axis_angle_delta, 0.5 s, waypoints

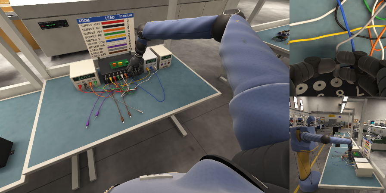R 902 -132 49, 5 27 -96, -12 96 26, 2, tips 0 -15 160, 15 7 161, -15 12 161. Base. Head -15 48. Camera 134 -26 640, 64 -17 -75, -26 -97 0

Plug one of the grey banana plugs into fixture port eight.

position: 2.1 0.3 0.1; rotation: -0.05 -0.94 -0.33 0.2; gripper: 0.0; thumb: 0.0 1.9 -1.2; index: 0.0 -1.6 -1.0; middle: 0.0 -1.6 -0.9
base: 0.0 0.0 0.0
